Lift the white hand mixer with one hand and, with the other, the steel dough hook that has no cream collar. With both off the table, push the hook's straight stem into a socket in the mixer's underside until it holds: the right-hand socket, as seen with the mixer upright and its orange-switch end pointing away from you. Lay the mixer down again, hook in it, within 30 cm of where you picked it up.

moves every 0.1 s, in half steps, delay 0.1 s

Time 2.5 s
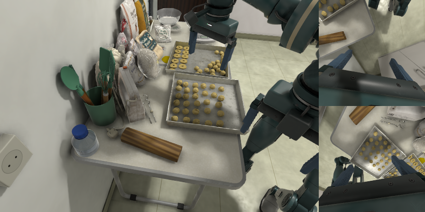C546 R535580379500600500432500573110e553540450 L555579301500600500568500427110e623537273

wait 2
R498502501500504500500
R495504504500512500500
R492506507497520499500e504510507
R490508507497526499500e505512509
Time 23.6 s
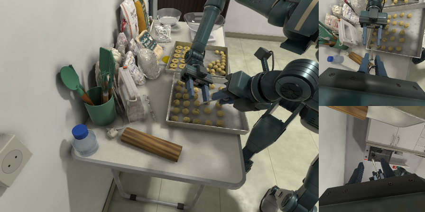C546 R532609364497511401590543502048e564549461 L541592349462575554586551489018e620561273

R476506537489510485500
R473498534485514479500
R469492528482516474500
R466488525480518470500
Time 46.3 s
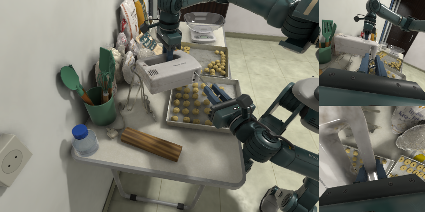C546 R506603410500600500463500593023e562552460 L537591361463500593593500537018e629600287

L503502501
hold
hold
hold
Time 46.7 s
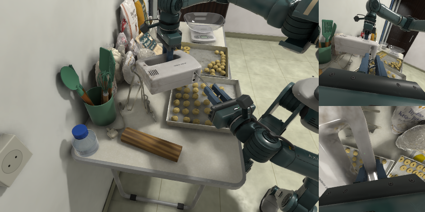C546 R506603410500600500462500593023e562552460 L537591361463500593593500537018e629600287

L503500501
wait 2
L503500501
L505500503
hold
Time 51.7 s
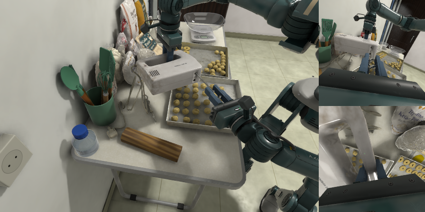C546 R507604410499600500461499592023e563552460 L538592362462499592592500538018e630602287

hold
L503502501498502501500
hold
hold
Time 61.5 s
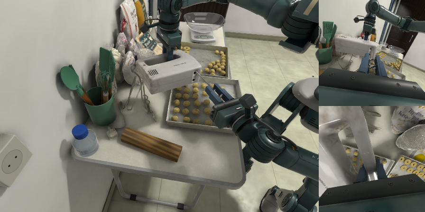C546 R506603409500600500463500593023e562552460 L538590360463500593593500537018e630600285

hold
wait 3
L499502498
hold
hold
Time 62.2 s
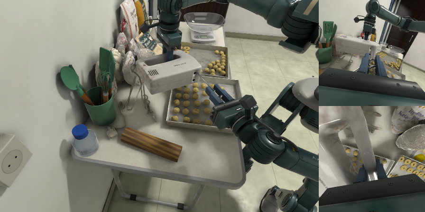C546 R506603409500600500463500593023e562552460 L538590360463500593593500537018e630600285

hold
L501502502
L499504503
L497504505
L497502505
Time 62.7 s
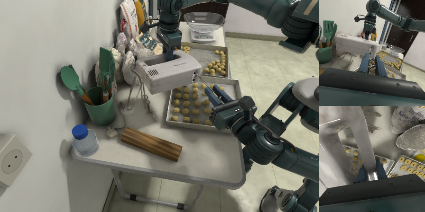C546 R506603409500600500463500593023e562552460 L538591360463500593593500537018e630600286

hold
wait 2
L501500502
L499500504
L498500507
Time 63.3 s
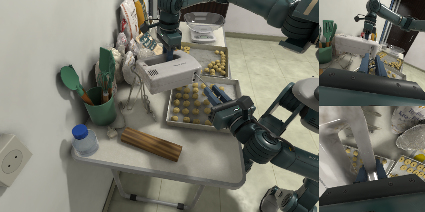C546 R506603409500600500463500593023e562552460 L537591360463500593593500537018e629600287

L498498507
hold
hold
L502500499
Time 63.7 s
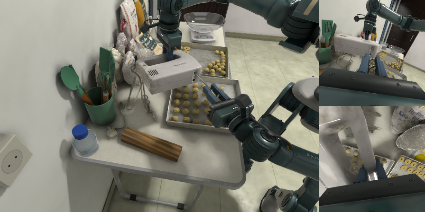C546 R506603409500600500463500593023e562552460 L537591362463500593593500537018e629600288

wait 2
L499498504
L497498509
L496498514
L495500516
L495500518
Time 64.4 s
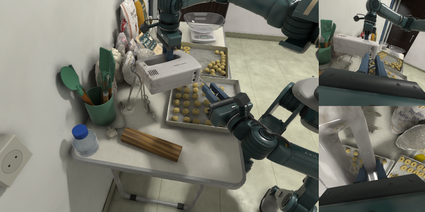C546 R506603409500600500463500593023e562552460 L536591363463500593593500537018e628600289

L497500518
L499500517
L498498521
L497498524
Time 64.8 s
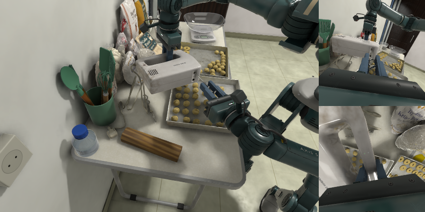C546 R506603410500600500463500593023e563552461 L535591366463500593593500537018e627600291

L499498523
L500498521
hold
L500498519
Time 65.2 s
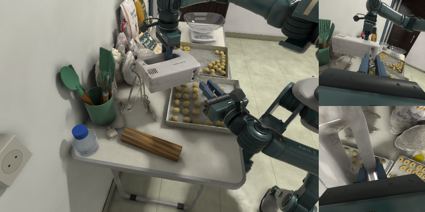C546 R506603411500600499463500593023e563552461 L535591367462500593593500538018e627600292

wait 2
L502498514
L502498508
L504498501
L505498494
L505498490
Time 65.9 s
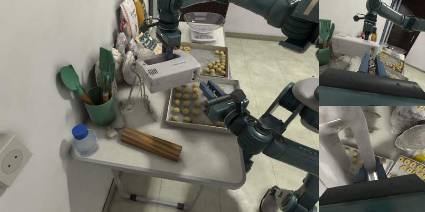C546 R506603410500600499463501593023e563552461 L535591366462500593593500538018e627600291

L505498490
hold
hold
hold
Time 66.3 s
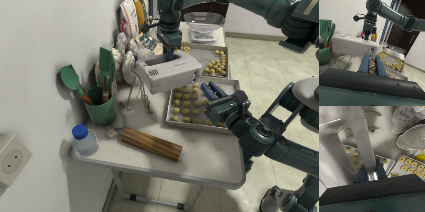C546 R507603409500600499463501593023e562552460 L536591365462500593593500538018e627600290

L501500497500502500526
L502500499
hold
L502498499
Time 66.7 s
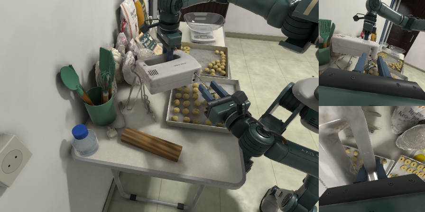C546 R506603409500600500463500593023e562552460 L536591365463500593593500537037e627600290

L502494493
L506490486
L511480474
L515470462
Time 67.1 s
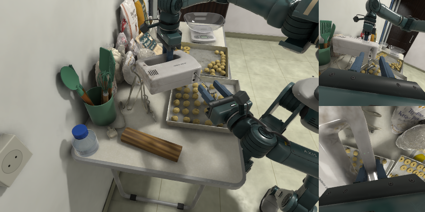C546 R506603409500600500463500593023e562552460 L536590363463500593593500537044e628600289

R501492497496504499500 L519456454
R501492497496508499500 L519452454
R503492497494514500500 L517452459
R503490497494520500500 L515462466
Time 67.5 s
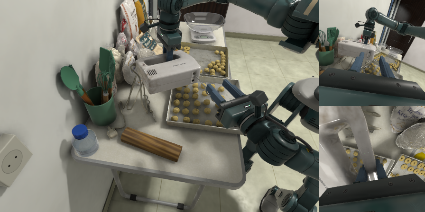C546 R506603409500600500467500594023e562552460 L540581354463500593593500537044e630597281

R503488497496526499500 L511476480
R503488497495532497500
R505488496494536500500
R505488494494538500500 L500500500
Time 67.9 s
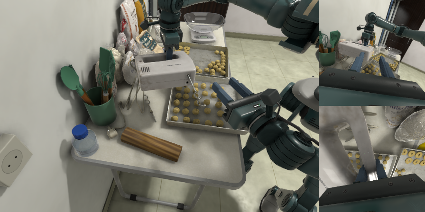C546 R507602409500600500487500599023e562552460 L541577351463500593593500537044e631596276

R505488494494536500500
R504492492494536500500
R504494492494536502500
R505496488496538501500
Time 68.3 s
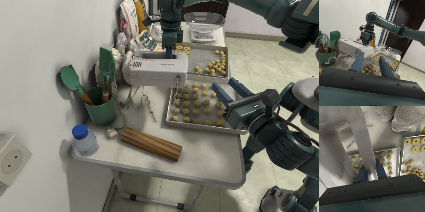C546 R508602408501600499515501599023e562552460 L541577351463500593593500537044e631596277

R504498486496538501500
R506500486494538502500
R506502486495536504500
R506504486495536504500
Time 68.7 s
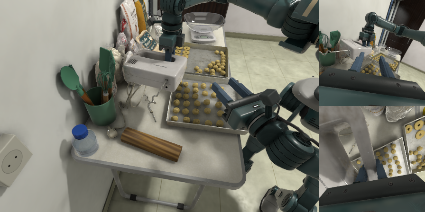C546 R509603406501600499542500591023e562552460 L541577351463500593593500537044e631596277

R501514483497534503500
R497526484497534503500
R493542485497532503500
R489554485495530506500
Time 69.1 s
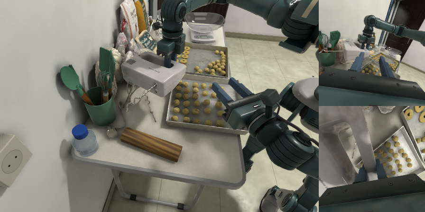C546 R509608403501600500563500577023e560552459 L541577351463500593593500537044e631596277

R484564482495528506500
R477568480495528506500
R472564477498530507500
R470558476499530509500
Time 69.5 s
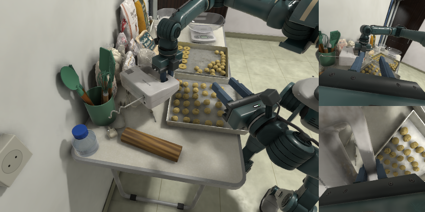C546 R505623399500600499578500562023e556554455 L541577351463500593593500537044e631596277

R470546476497528511500
R469538480500526513500
R471532486500522513500
R476530489500516513500
